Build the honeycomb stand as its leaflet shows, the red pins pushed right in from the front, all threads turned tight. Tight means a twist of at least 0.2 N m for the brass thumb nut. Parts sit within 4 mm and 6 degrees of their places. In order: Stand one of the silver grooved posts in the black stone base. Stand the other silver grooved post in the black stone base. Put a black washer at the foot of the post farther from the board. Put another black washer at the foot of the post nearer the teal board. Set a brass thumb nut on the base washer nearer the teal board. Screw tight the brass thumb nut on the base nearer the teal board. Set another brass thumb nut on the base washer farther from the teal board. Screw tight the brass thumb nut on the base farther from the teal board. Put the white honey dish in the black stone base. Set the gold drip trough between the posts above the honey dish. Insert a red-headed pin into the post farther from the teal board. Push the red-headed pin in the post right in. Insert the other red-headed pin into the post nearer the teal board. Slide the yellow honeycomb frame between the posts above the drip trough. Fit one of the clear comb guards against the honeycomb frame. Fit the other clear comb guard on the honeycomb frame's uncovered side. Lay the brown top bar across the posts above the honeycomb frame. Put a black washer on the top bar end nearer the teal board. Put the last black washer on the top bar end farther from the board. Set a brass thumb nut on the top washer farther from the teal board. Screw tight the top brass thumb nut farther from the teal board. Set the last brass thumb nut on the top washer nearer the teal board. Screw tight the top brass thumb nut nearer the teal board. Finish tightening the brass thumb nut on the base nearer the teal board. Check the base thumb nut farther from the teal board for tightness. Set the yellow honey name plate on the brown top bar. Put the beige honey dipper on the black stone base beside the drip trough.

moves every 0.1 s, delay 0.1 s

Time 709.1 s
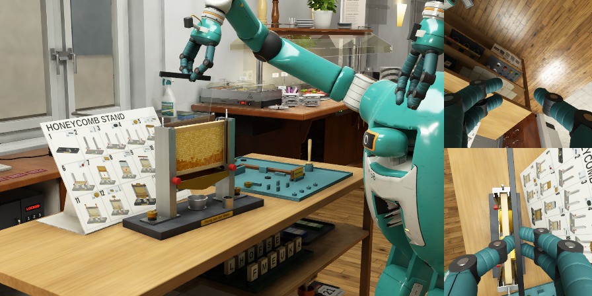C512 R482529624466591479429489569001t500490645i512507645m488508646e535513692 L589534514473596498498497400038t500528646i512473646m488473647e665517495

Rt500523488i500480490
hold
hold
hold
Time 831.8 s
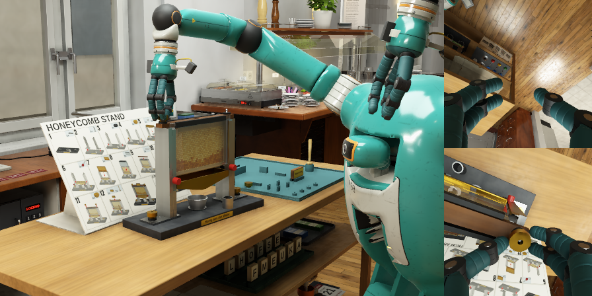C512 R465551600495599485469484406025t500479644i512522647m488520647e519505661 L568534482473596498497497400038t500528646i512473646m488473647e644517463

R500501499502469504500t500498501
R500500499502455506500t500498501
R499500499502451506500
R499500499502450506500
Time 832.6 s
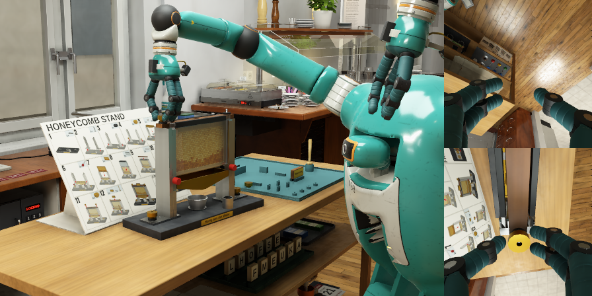C512 R465551600495599485587497451029t500476645i512522647m488522647e517509661 L568534482473596498497497400038t500528646i512473646m488473647e644517463

R501500499502450506500
R500500500502461505500t500505500i500495500m500495500
R499500500501481503500
Ri500495500m500495500
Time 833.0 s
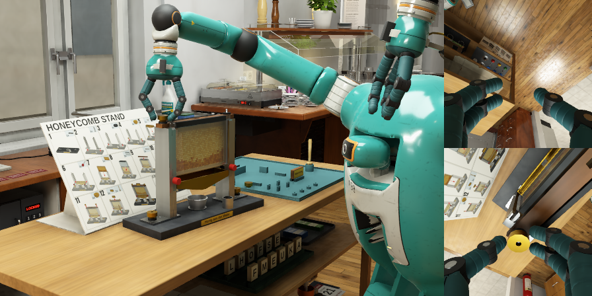C512 R465551599495599485600506503023t500479645i512520647m488519647e516511661 L568534482473596498497497400038t500528646i512473646m488473647e644517463

Rt500505500i500495500m500495500
Rt500505499i500496499m500496499
Rt500515494i500489496m500489496
Rt500524488i500482492m500482492
Rt500524488i500481492m500482492
R501500500499512498500t500524488i500481492m500482492
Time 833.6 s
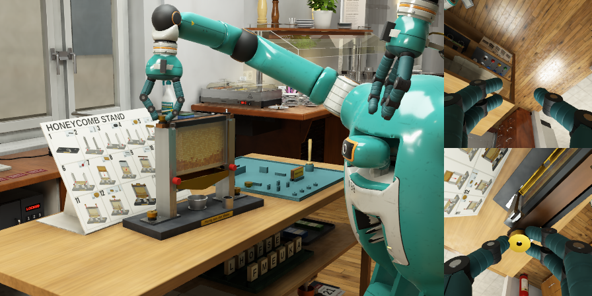C512 R464551599495599486600506503016t500483645i512516646m488515646e516511661 L568534482473596498497497400038t500528646i512473646m488473647e644517463

R501499500498532496500t500525488i500480492m500481492
R500499501498545494500t500525487i500480491e504492499
R500499500497549494500i500481492
R500499500498550494500
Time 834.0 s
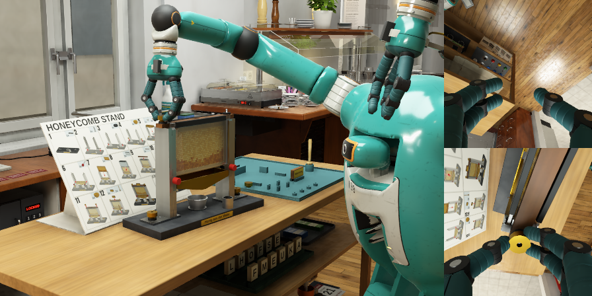C512 R465552600495599486584496446014t500484644i512515646m488516646e517509661 L568534482473596498497497400038t500528646i512473646m488473647e644518463

R500499500497550494500
R500499499497551494500t500524488i500483493m500479491
R500499499497551493500
R499499499497551493500
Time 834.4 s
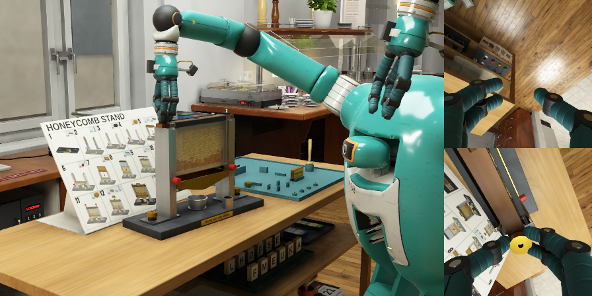C512 R466552600496599486524487404013t500484644i512511645m488518647e518507662 L568533482473596498497497400038t500528646i512473646m488473647e644517463

R497499499497552494500t500522489i500488494m500476489
R495499500498540496500t500521490i500493496
R494499501499520498500t500520491i500498499m500473489
Ri500502501m500473488
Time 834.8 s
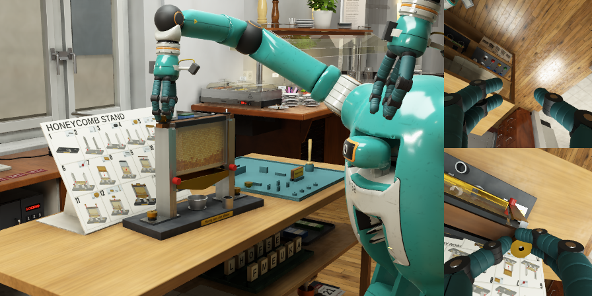C512 R467552600496599486472485405010t500485644i512504642m488520647e519506661 L568534482473596498497497400038t500528646i512473646m488473647e644518463

Ri500503501
Rt500518491i500504501
Rt500509496i500502500m500486495
Rt500499500i500499500m500499500
Rt500498500i500501500m500501500
Rt500498500i500503500m500502500
Rt500497500i500505500m500503500
Rt500495500i500513502m500504499
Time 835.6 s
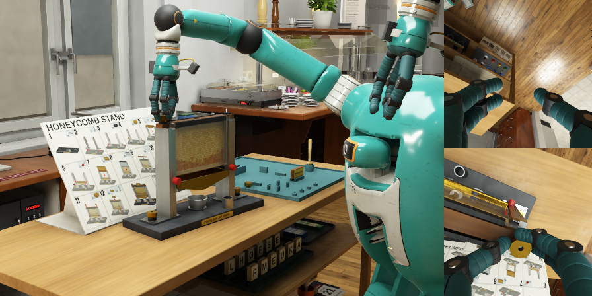C512 R467551600496599486470485406014t500483644i512504643m488523648e519505661 L568534482473596498497497400038t500528646i512473646m488473647e644518463

R493499502t500493501i500519503m500502499
Rt500496501i500522504m500499499
Ri500524505
Ri500515503m500498500
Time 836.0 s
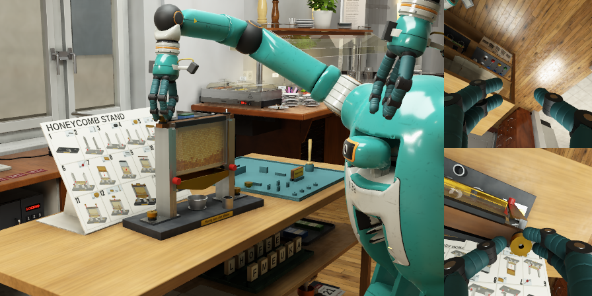C512 R466551600495599485469485406028t500477645i512518645m488525647e519505661 L568533482473596498497497400038t500528646i512473646m488473647e644517463

R500500500500487502500i500501501m500498500e501498500
R501499500501464505500i500494500
R500499500503448507500i500492499
R498501500503443507500
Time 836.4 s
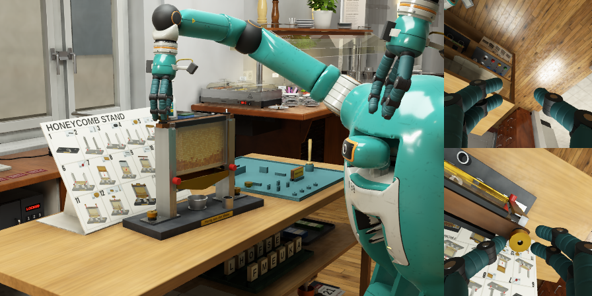C512 R465551600495599485505485401031t500477645i512526647m488523647e519506661 L568533482473596498497497400038t500528646i512473646m488473647e644517463

R499501498503442507500
R500500499503442508500
R500499499502455506500t500504500i500492500m500495500
R500500500501479503500i500490500
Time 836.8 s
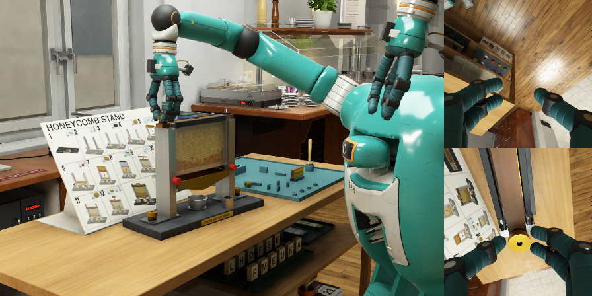C512 R464551600495599486579495438029t500477645i512523646m488522647e517509661 L568534482473596498497497400038t500528646i512473646m488473647e644517463

Rt500504500i500495500m500495500
R500500500500500500500t500504500m500495500
Rt500501500i500498500m500499500
Rt500510496i500490497m500492497
Rt500518492i500484494m500486494
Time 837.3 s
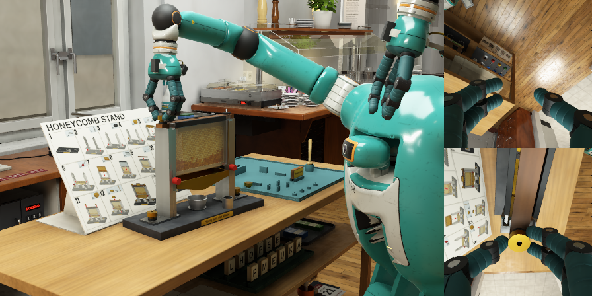C512 R465551600495599485585497447020t500481645i512517647m488517647e517509661 L568534482473596498497497400038t500528646i512473646m488473647e644517463

Rt500518492i500484493m500486494
R500500500499513498500t500518493i500484494m500486495
R500500501498536495500e503495500
R500500501498552493500
R500499501497557493500t500518492i500485494m500484494
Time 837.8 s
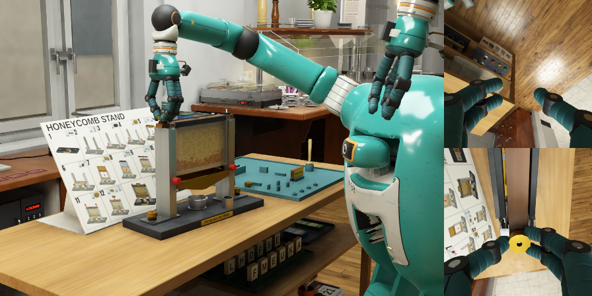C512 R465551600495599485568492427015t500483644i512515646m488516646e517509661 L568533482473596498497497400038t500528646i512473646m488473647e644517463

R499500500497558493500t500520491i500485494m500481492
R497499500497559493500t500521490m500477490e505490498
R495499500498546495500i500491496m500475489
R494499501499523498500i500495498m500473489
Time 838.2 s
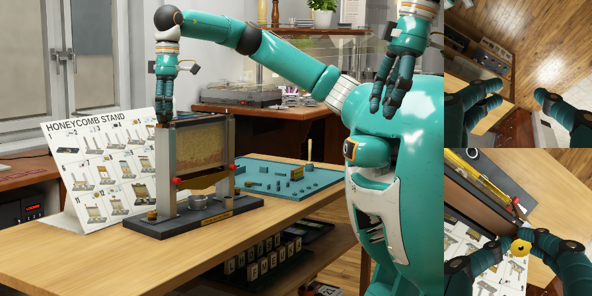C512 R466552600496599486489485402012t500485644i512506644m488520647e519505661 L568534482473596498497497400038t500528646i512473646m488473647e644517463

R494499502499507500500t500519491i500499500
R493499502t500518492i500502501
Rt500517492i500503501m500475490
Rt500509497i500501500m500487496
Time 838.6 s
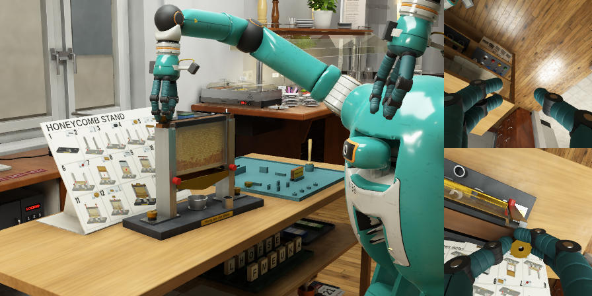C512 R467551600496599486469485406011t500484644i512503644m488521648e520504661 L568533482473596498497497400038t500528646i512473646m488473647e644518463

Rt500500499i500499500m500499500
Rt500499500i500501500m500501500
Rt500498500i500503500m500502500
Rt500497500i500505500m500503500
Rt500494500i500514501m500505499
Rt500492501i500521503m500503499
Rt500496501i500524503m500499499
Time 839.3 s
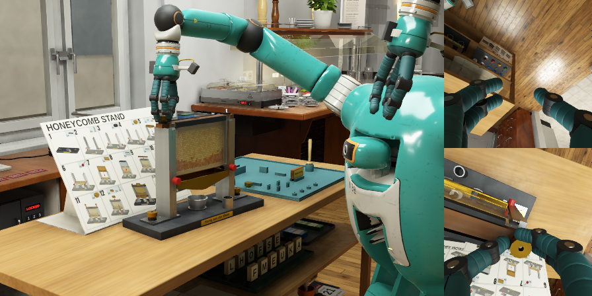C512 R467552600496599486469485406017t500480644i512505643m488524648e520504661 L568534482473596498497497400038t500528646i512473646m488473647e644518463

Ri500526504
Ri500517502
Ri500502501
Ri500494500m500499500
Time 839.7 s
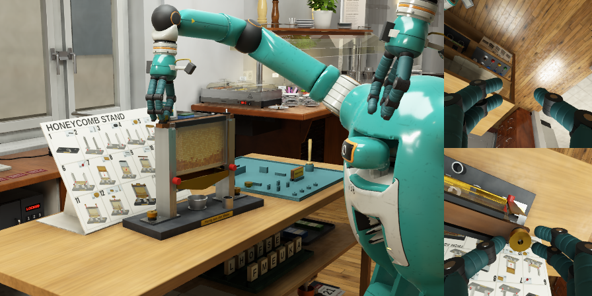C512 R464551600495599485469485406035t500476645i512532647m488524647e519505661 L568534482473596498497497400038t500528646i512473646m488473647e644518463

Ri500491500
hold
hold
hold
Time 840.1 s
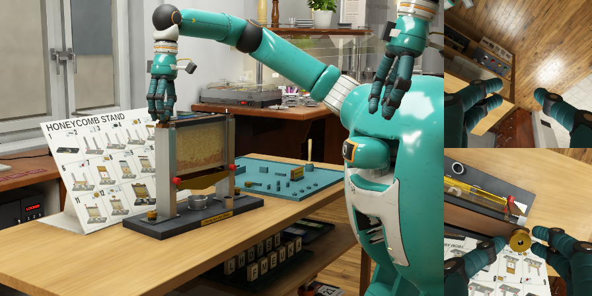C512 R465551600495599485469485406030t500476645i512524647m488523647e520505661 L568534482473596498497497400038t500528646i512473646m488473647e644518463

R501488502
R501476504
R502474503
R501479503
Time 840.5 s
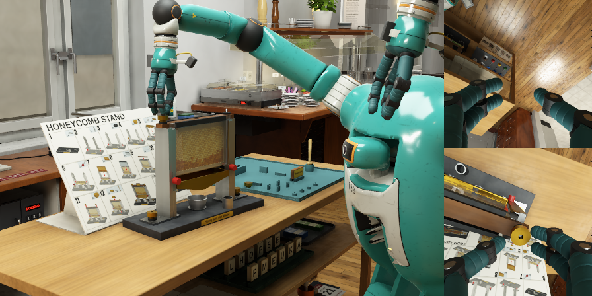C512 R465545601495599485469484406030t500476645i512523647m488523647e521502660 L568533482473596498497497400038t500528646i512473647m488473647e644518463

R500487502
hold
R500500500
hold
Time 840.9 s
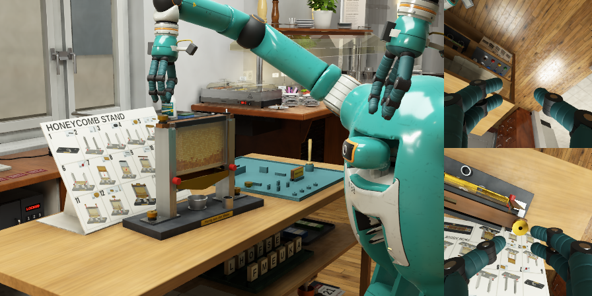C512 R465540602495599485469484406030t500476645i512523647m488523647e521501659 L568534482473596498497497400038t500528646i512473646m488473647e644518463

B500500499
B501501492
B503502480
B505504465
B507506452
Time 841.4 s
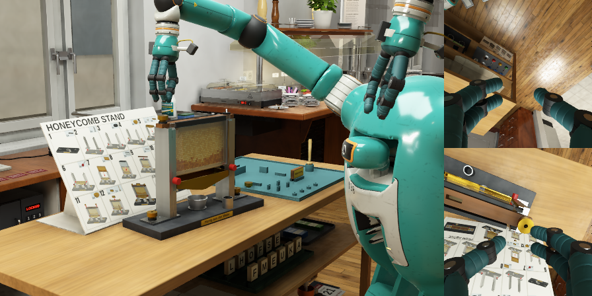C512 R466540608494599485465484407030t500476645i512523647m488523647e524501664 L563533483473596499493497400038t500528646i512473646m488473647e635518460

B508507442
B509508434
B510508430
B510508429
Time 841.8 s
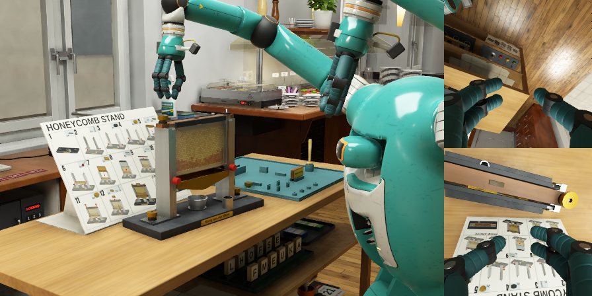C512 R468540632492599487449484416030t500476645i512523647m488523647e537501676 L541534491473596504475497403038t500528646i512473646m488473647e606518455

B510508431
B509507436
B508506444
B507505455
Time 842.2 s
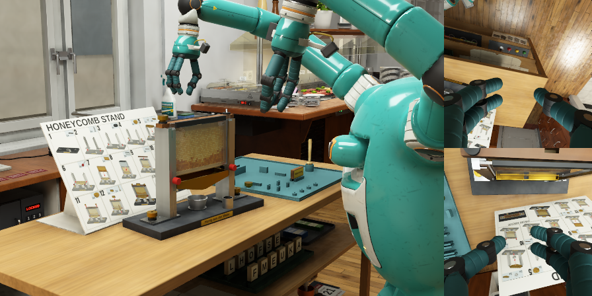C512 R476540657489599489433484428030t500476645i512523647m488523647e553501687 L519534505475596510455497411038t500528646i512473646m488473647e576518456

B505504468
B502502482
hold
hold
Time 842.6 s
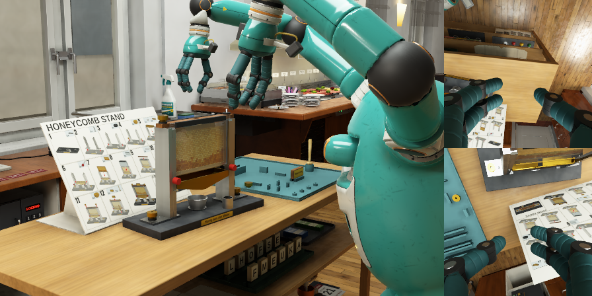C512 R481540667489599489427484434030t500476645i512523647m488523647e558501689 L510534512476596512448497415038t500528646i512473646m488473647e567518458

hold
hold
hold
hold
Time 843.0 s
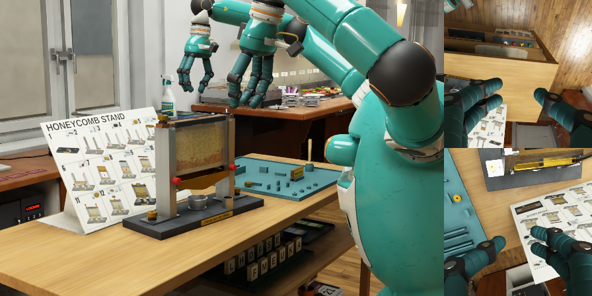C512 R481540667489599490427485434030t500476645i512523647m488523647e558501689 L511534512475596512448497415038t500528646i512473646m488473647e567518458

hold
R507509504501493500500t500499500i500501500m500501500
R514520508502485500500
R520531513503478500500
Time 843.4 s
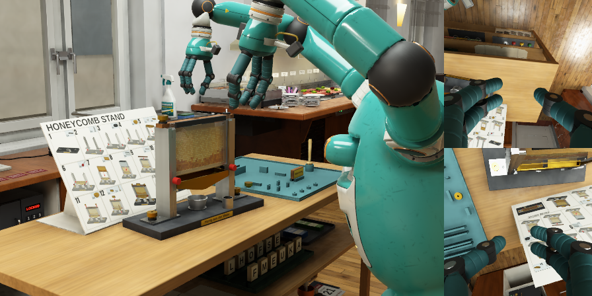C512 R484545669490599490435486426031t500476645i512524647m488524647e560503693 L511534512475596512448497415038t500528646i512473646m488473647e567518458

R525538515504472500500t500499500
R528542517504469499500
R529542517504469499500
R529542516504468500500
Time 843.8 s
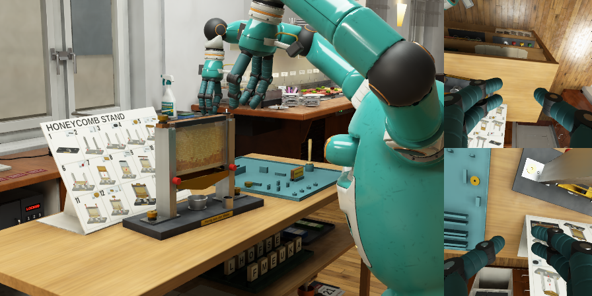C512 R494560675493599493468491406032t500475645i512524647m488524647e567508702 L511534512475596512448497415038t500528646i512473646m488473647e567518458

R530543516503468499500
R530543517503468498500
R529543517503468498500e522513515
R528543517502468498500e520512513
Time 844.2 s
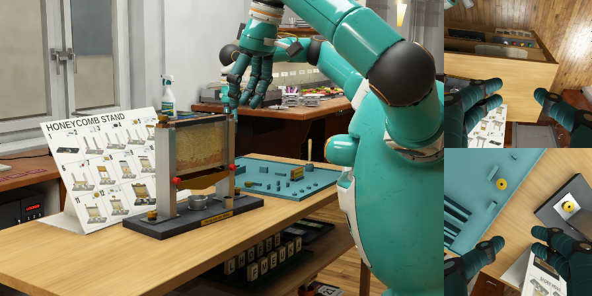C512 R509582684497600496522497402032t500475645i512524647m488524647e579517714 L511534512475596512448497415038t500528646i512473646m488473647e567518458

R528542516502468498500e520513512
R528541516502470498500e518512510
R525540514502473498500
R516532509502482500500
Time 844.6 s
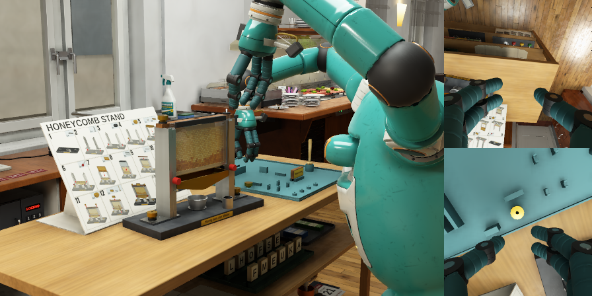C512 R521600690500600499562499422032t500475645i512524647m488524647e587523718 L511534512475596512448497415038t500528646i512473646m488473647e567518458

R507524504501492500500
R502512501
hold
R500500500
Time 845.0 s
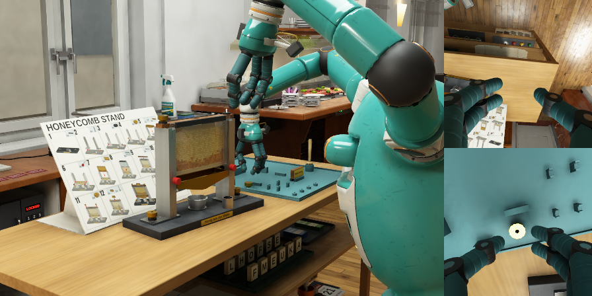C512 R523607692500600500568500427032t500475645i512524647m488524647e587524719 L511534512475596512448497415038t500528646i512473646m488473647e567518458

R500500500
hold
hold
R499500500
R498500500
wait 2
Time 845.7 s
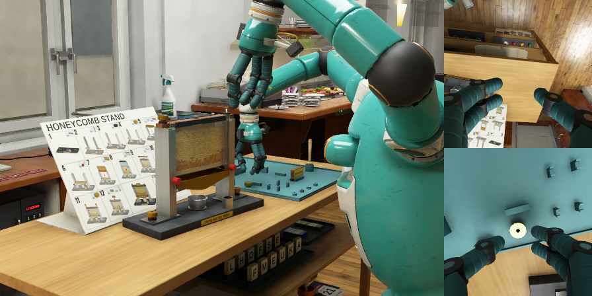C512 R522607692500600500568500426032t500475645i512524647m488524647e587524719 L511534512475596512448497415038t500528646i512473646m488473647e567518458

hold
R499511500
R499522500
R499525500
R499521500
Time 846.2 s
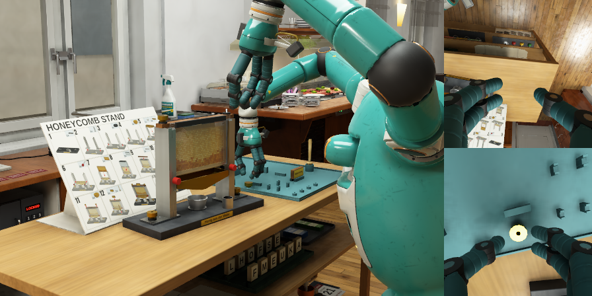C512 R522611692500600500568500426032t500475645i512524647m488524647e585525718 L511534512475596512448497415038t500528646i512473646m488473647e567518458

R500512500499500500500
hold
hold
hold
